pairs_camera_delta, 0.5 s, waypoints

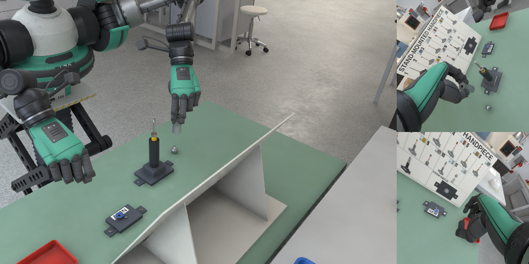R -251 96 744, 0 82 58, 77 37 -53, 11, tips 17 28 106, 18 66 107, 6 43 75, -9 40 66, -21 39 60. L -58 -41 956, -7 84 54, -18 -54 82, 13, tips 15 -31 124, 24 -57 125, 6 -60 125, -10 -43 56, -22 -42 50. Base. Camera 656, 6 -83 -55

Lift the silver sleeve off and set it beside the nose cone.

R: position x=+0 y=+0 z=+0 grip=+1 thumb thumb_x=+0 thumb_y=+0 thumb_z=+0 index index_x=+0 index_y=+0 index_z=+0 middle middle_x=+0 middle_y=+0 middle_z=+0 ring ring_x=+0 ring_y=+0 ring_z=+0 little little_x=+0 little_y=+0 little_z=+0 | L: position x=+14 y=+76 z=+70 rotation rx=+0.0 ry=+0.2 rz=-0.2 grip=-13 thumb thumb_x=+0 thumb_y=-10 thumb_z=-3 index index_x=-1 index_y=+5 index_z=-2 middle middle_x=+0 middle_y=+6 middle_z=-2 ring ring_x=+0 ring_y=+1 ring_z=+0 little little_x=+1 little_y=+0 little_z=+0 | base forward=+0 left=+0 turn_left=+0.0
